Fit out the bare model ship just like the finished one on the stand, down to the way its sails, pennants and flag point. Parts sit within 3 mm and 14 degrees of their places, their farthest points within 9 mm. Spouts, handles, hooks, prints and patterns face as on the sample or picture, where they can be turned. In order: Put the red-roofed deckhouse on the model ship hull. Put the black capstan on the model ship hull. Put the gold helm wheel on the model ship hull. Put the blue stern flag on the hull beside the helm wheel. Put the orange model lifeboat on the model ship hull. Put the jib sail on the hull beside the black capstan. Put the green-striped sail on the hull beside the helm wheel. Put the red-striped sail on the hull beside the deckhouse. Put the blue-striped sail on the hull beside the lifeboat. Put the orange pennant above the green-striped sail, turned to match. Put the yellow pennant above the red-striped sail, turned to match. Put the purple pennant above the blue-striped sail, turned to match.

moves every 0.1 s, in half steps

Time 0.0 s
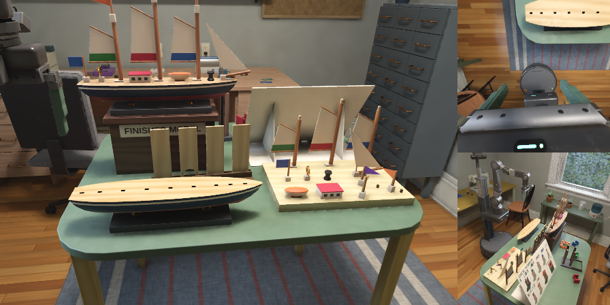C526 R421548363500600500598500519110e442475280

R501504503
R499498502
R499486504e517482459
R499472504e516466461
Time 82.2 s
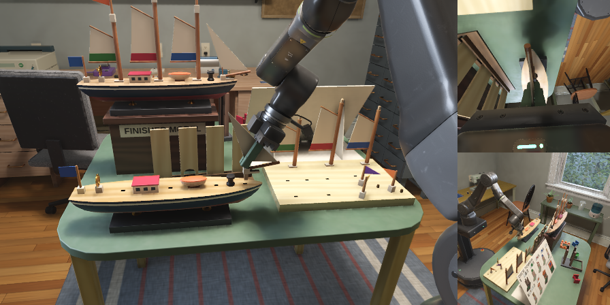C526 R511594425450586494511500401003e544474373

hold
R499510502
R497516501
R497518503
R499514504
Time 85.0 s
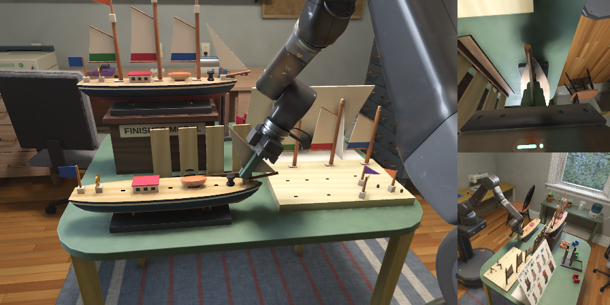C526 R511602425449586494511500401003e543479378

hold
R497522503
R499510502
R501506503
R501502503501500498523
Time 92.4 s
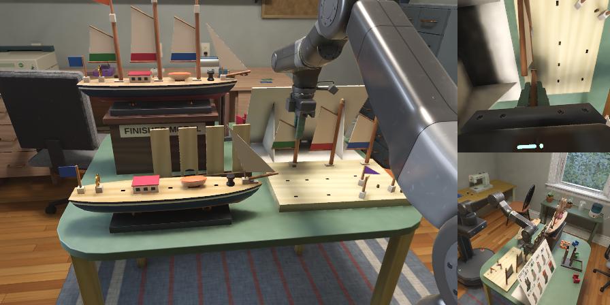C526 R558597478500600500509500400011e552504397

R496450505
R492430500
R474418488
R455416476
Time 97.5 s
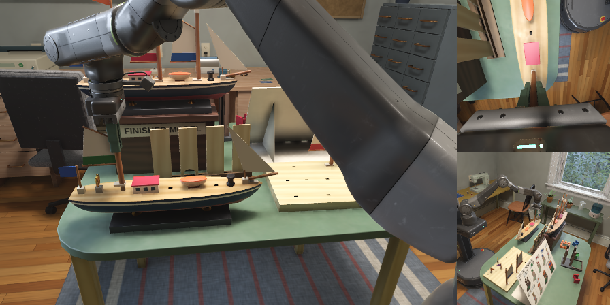C526 R437580416500600501511501401011e494491356

R501534504
R501536504
R501542504498500499500
hold
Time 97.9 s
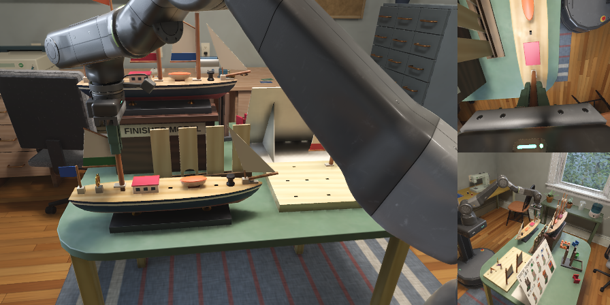C526 R437581416499600500512500401011e494492357

hold
hold
R499538504
R499544504
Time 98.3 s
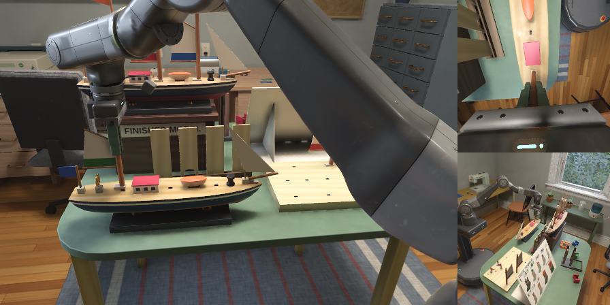C526 R437581417499600500512500401011e493493357

R499546502
R499546502
hold
hold
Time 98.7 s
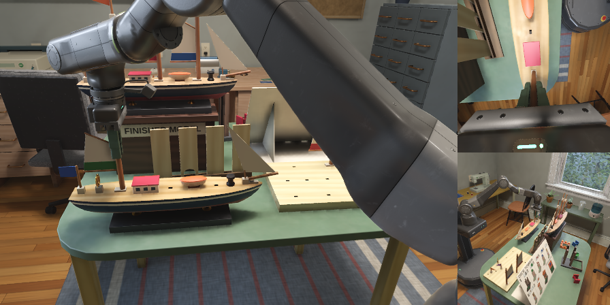C526 R437584417499600500512500401011e493494357

hold
R501538503
R501540503
R501542504
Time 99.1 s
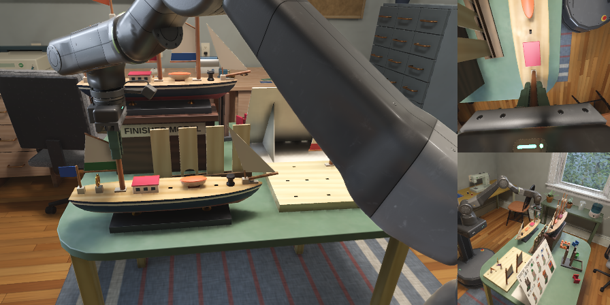C526 R437584416499600500512500401012e493494357

R499544504
hold
hold
R501526503
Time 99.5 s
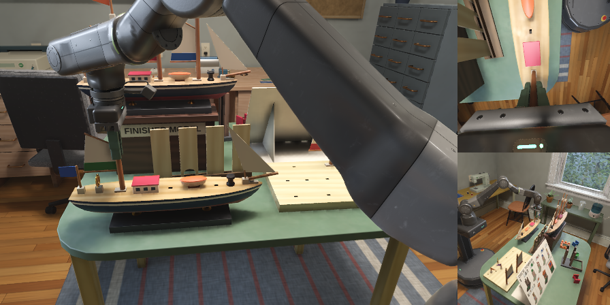C526 R437584417499600500512500401011e493494357

R501512503
R501506503
R501502503500500500523
hold
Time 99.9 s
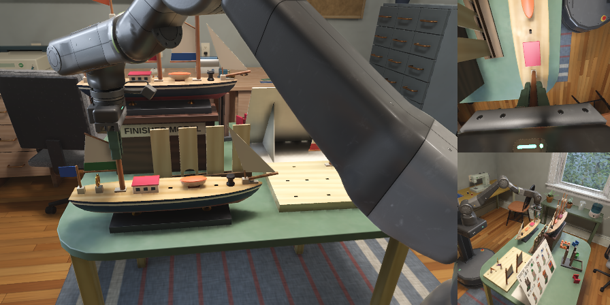C526 R437584417499600500512500401011e493493357

hold
hold
hold
hold
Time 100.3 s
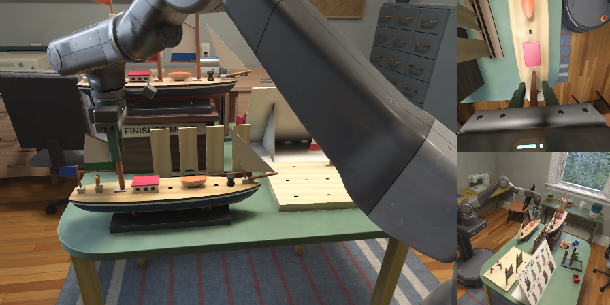C526 R437584416499600500512500401034e494493357

R499502504
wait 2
R499484504
R503466505
R514462509
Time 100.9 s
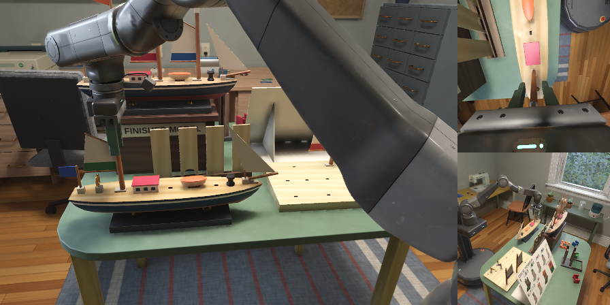C526 R438579417499600500512500401034e494491356

R529472513
R557480524
R582484534
R599488539
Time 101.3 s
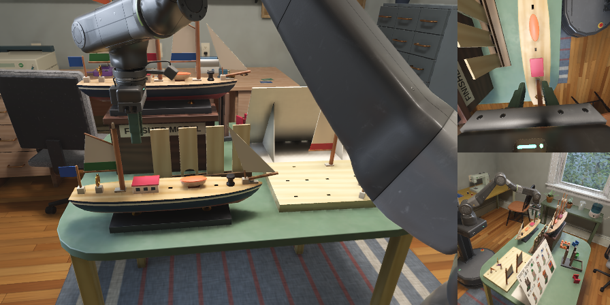C526 R452574422499600500512500401034e502485357

R605492541
R606494543
R605494545
R605494545499502497500
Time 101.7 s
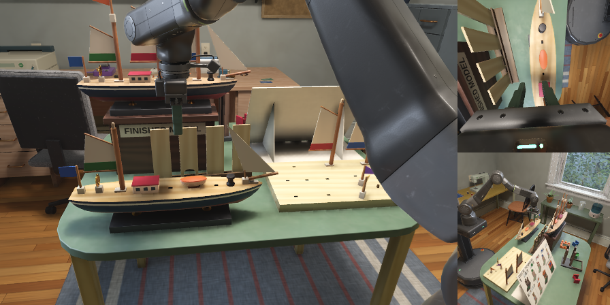C526 R474572430499600500511500401034e513478361

R605494547
R605496547
R606496550
R606494551
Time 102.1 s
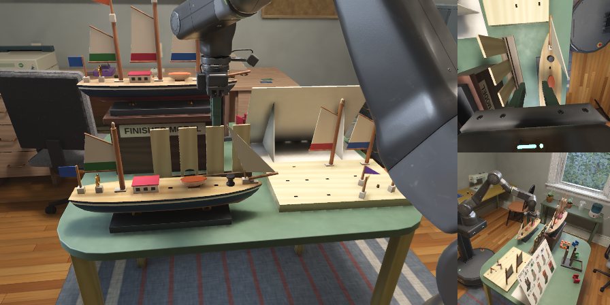C526 R497571440500600500511500401034e524476366

R604496551500502500500
R604494551
R603494553
R603494553
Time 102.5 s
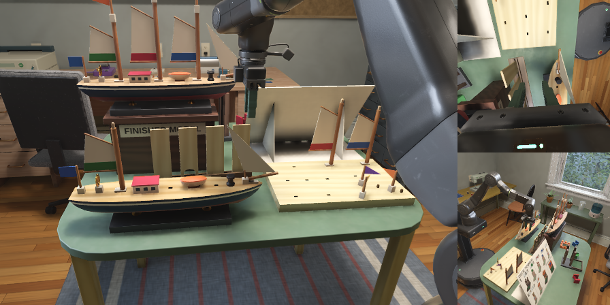C526 R519569450499600500510500400034e534476372

R603494553
R604490551
R604490551501502498500
R604492551
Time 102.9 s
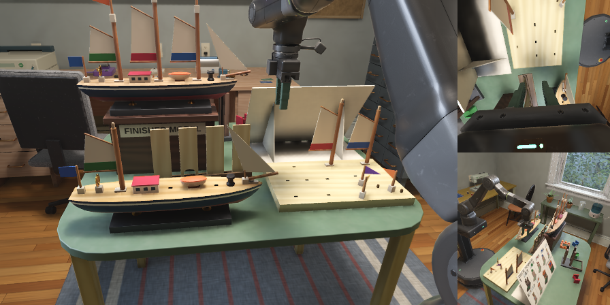C526 R542566461500600500509500400034e544479378

R602492550
R602490548
R604490549
R604490549500502500500
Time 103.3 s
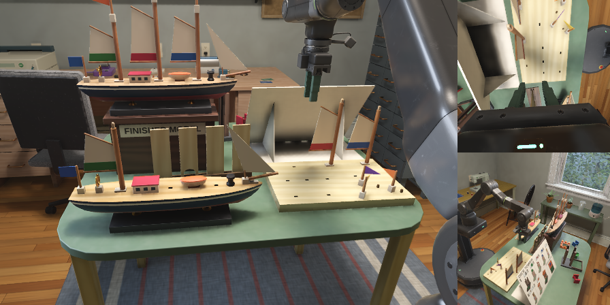C526 R564564470500600500509500400034e555484385

R604492549
R601494546
R591498543
R569506534
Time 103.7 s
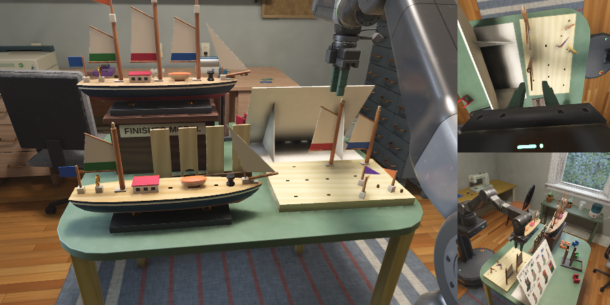C526 R585562478500600500508500400034e565494393

R544514526
R520510517
hold
hold
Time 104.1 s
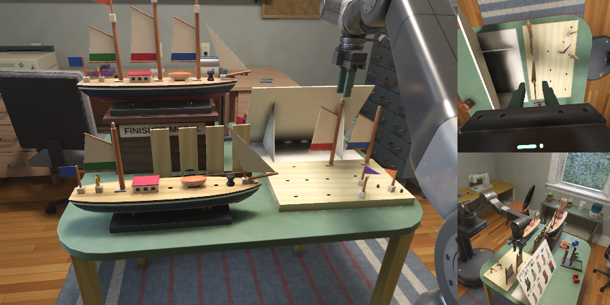C526 R589564480500600500508500400034e568499395

hold
R500518506
R500536506
R500552506
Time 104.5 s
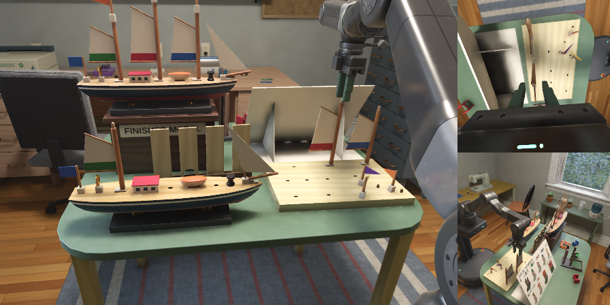C526 R589568480500600500508500400034e568499396

R500560506
R501564504
R500562506
R498556506
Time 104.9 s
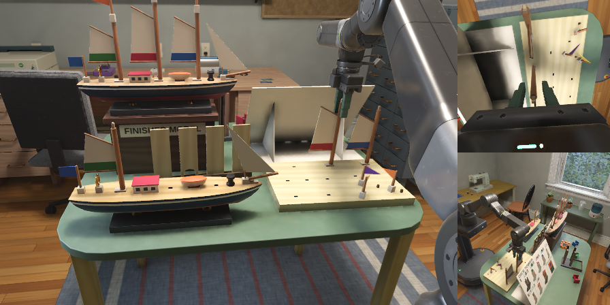C526 R589581480500600500508500400034e568502397

R498550506
R498536506
R498522506
hold
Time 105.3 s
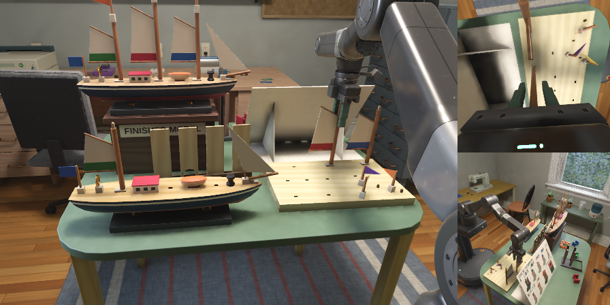C526 R589587480500600500508500400034e568505398

hold
R500502506
R500504506500500500466
hold
hold
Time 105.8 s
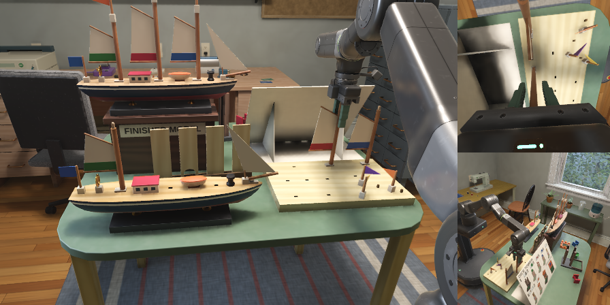C526 R589588480500600500508500400034e569505399

hold
hold
hold
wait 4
R498492506
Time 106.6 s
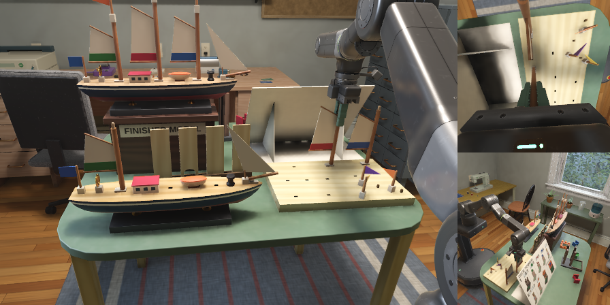C526 R589588480500600500508500400012e569505399

R498482506
R498474506
R498470506
R496462505
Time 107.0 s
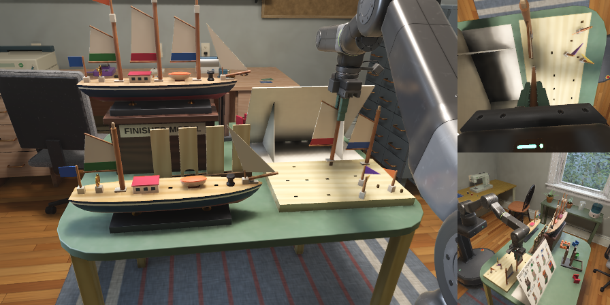C526 R589582480500600500508500400012e568503398

R489458501
R468460490
R442466478
R416470466
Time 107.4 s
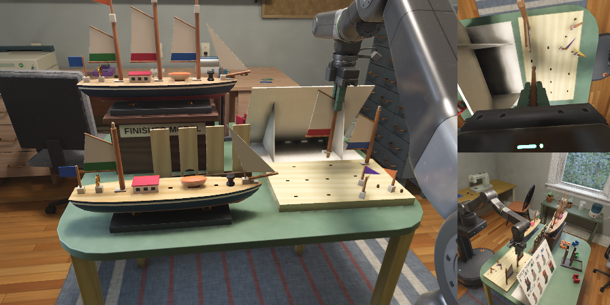C526 R583574477500600500508500400012e565495393

R404474458
R398478456
R398482456
R398484458500498500500
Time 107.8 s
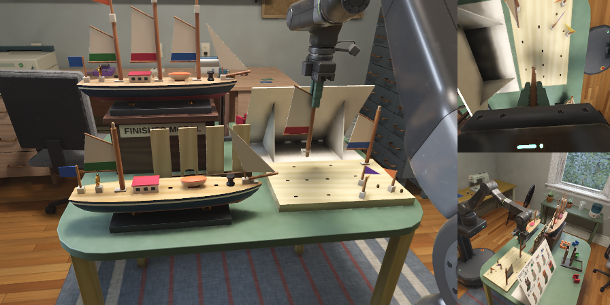C526 R562568467500600500508500400012e555483384

R398484458
R398482456
R398482456497498501500
R398482456
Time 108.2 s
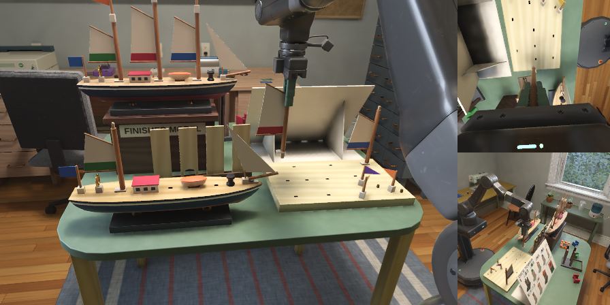C526 R540564456500600500510500400012e545476375

R400482459
R400478459
R400476457
R400476457
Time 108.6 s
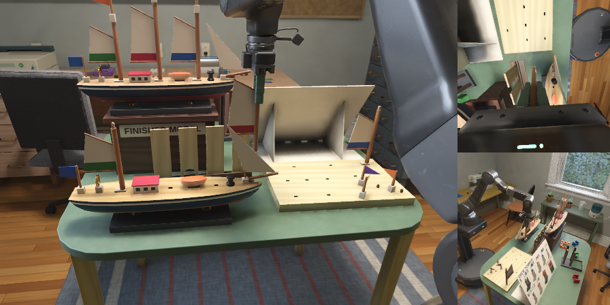C526 R519559446500600500510500400012e536471367

R400476457
R400478457500498500500
R401480455
R399484454
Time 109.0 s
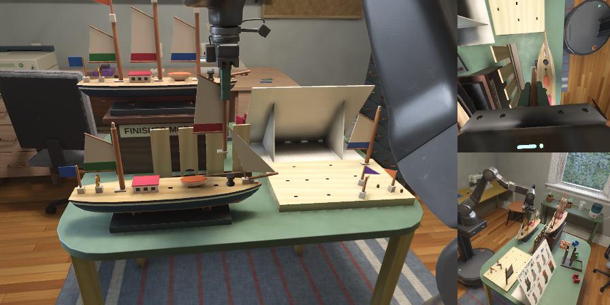C526 R497554436501600500511500401012e528469359

R399490454
R401500455
R403510453
R416528461
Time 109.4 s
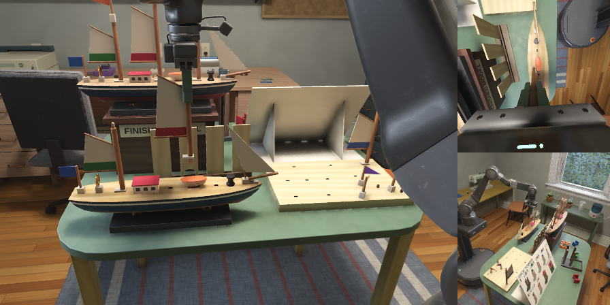C526 R476553425501600500511500401012e519469354

R434542471
R461548484
R483544495
R496526501
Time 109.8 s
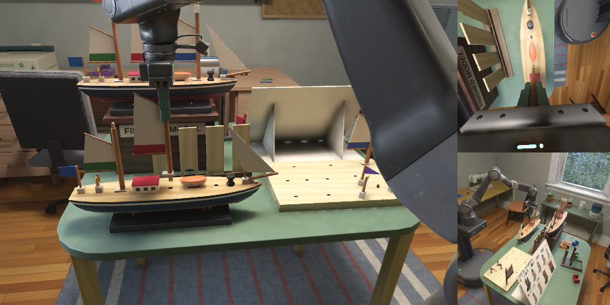C526 R466562420501600500511500401012e513473353

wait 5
R501502504
hold
hold
R499510504
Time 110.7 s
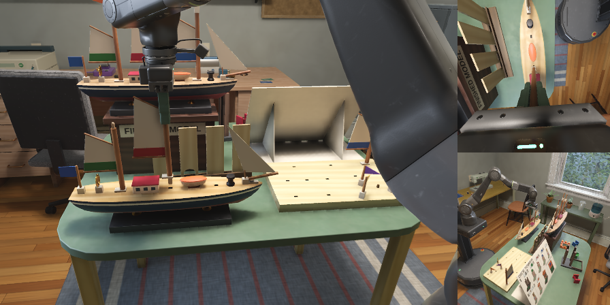C526 R466563420500600500511500401012e513473354

R499516502
R499516502
R499512502
R501512504
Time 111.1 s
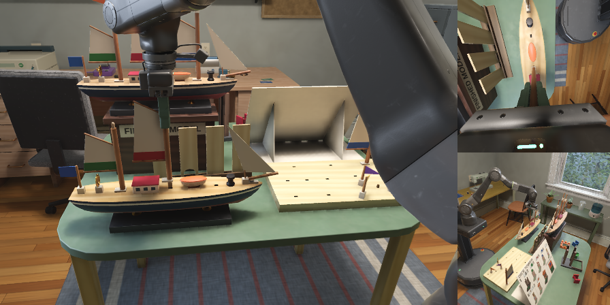C526 R466566419500600500511500401012e512474354

R501514504
R501516504
R501520503499500502500
R501528504
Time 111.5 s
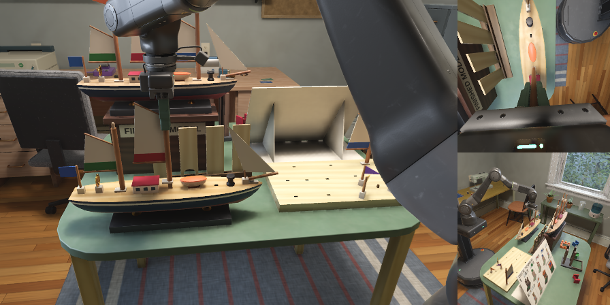C526 R466567420500600500511500401012e512474354

R501532504
R499536504
R499540504
hold
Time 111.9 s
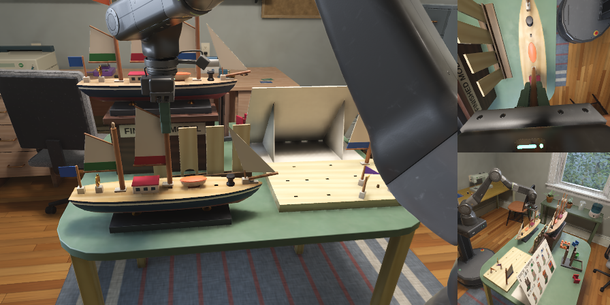C526 R466569420500600500511500401012e512475355

hold
hold
R499532502
R499538502
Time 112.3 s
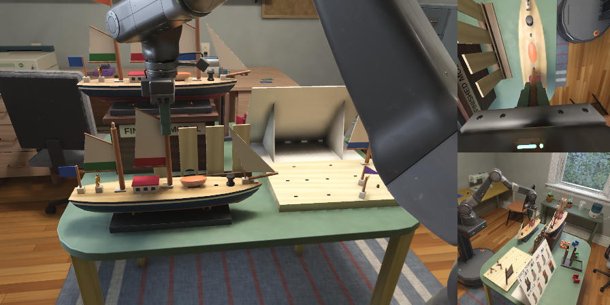C526 R466570420500600500511500401012e511475355

R499540502
R499538502
R499536502
hold
hold
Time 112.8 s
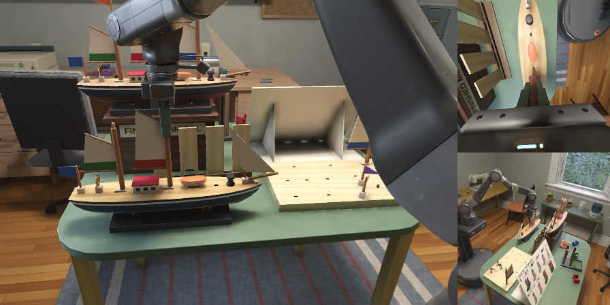C526 R466571420499600500511500401012e511476356

R499522504
R501510504
R501504504
R499502502500500500522
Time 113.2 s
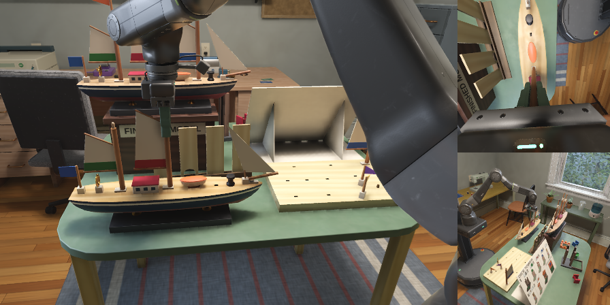C526 R466571420499600499511499401012e511475356

R499500502
hold
hold
hold
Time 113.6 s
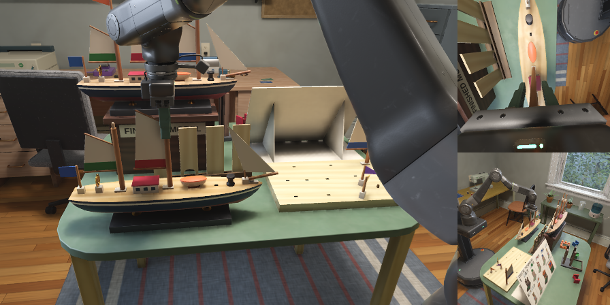C526 R466571420499600500511500401034e512475355

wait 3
R501484504
R503466505
R516460509
R535466515
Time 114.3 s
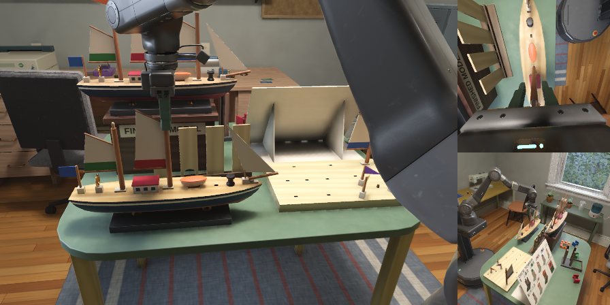C526 R467565420499600500511500401034e514473354

R564476524
R586484533
R601492538
R607496539
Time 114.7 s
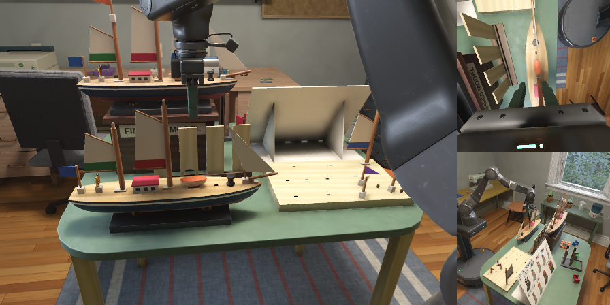C526 R484561426499600500511500401034e523469355

R608500542
R608502544
R608506542
R608506542
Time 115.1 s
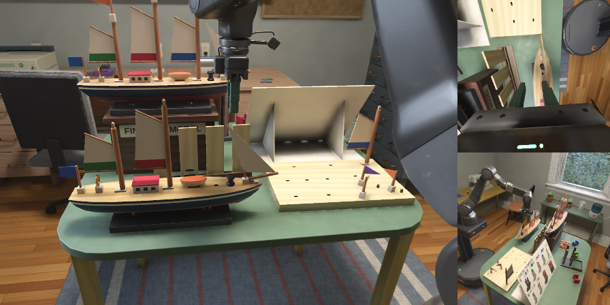C526 R507561434499600500511500401034e533467359

R608508544
R607510546501502498500
R607512546
R605510545
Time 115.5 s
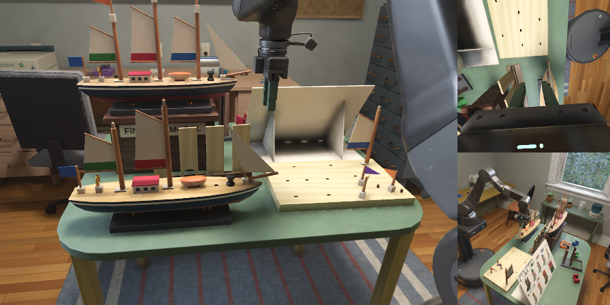C526 R530562443499600500510500401034e542468365

R605512547
R604514549
R604516551
R604516551
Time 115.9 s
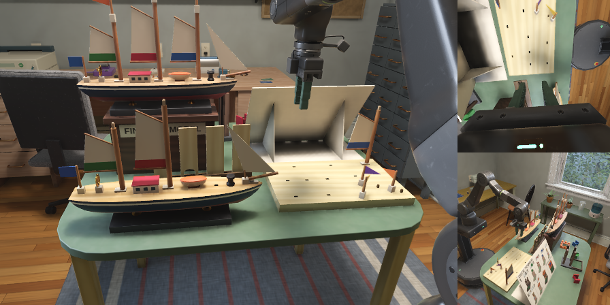C526 R553564453499600500510500401034e552472373

R604514551501502498500
R603514553
R603512553
R603510553
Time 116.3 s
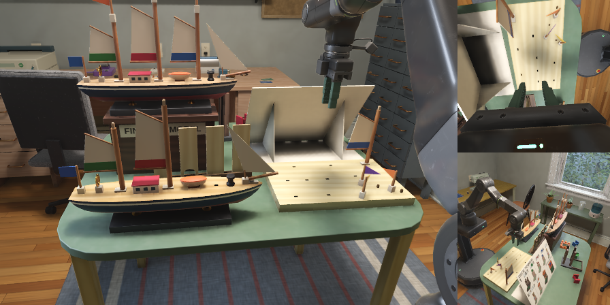C526 R575567463500600500509500400034e562480382

R603506553500502500500
R605504553
R606504551
R604504551
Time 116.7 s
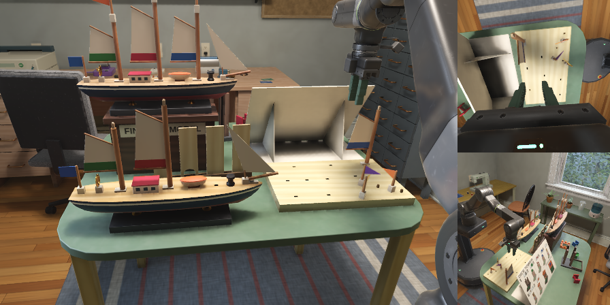C526 R598567473499600500509500400034e573493391

R600506550
R593508550
R571512543
R544514533503500499500
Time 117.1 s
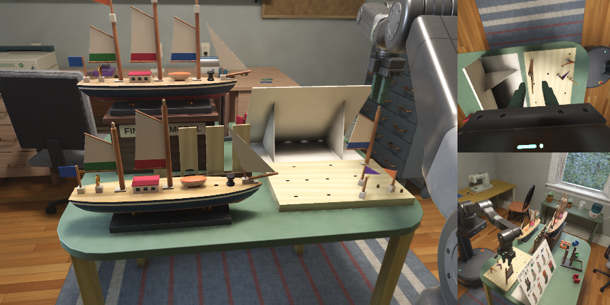C526 R617569482499600499508500400034e583512400

R521508521
hold
hold
hold
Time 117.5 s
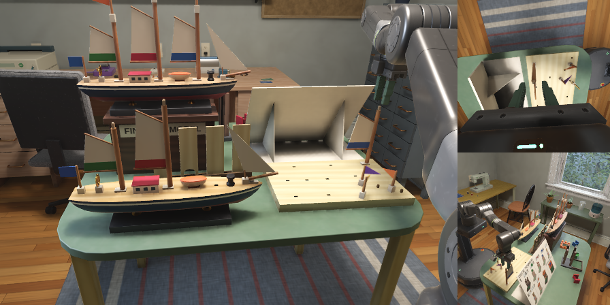C526 R620570483500600501509501400034e585516401

R500516513
R503534511
R503552511
R501558509
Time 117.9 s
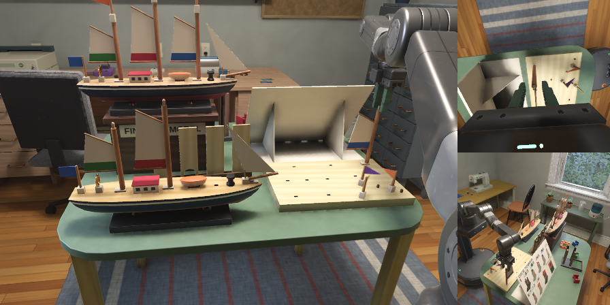C526 R620578483500600501509501400034e585517402

R500562508
R501562509
R501558509
R500550508
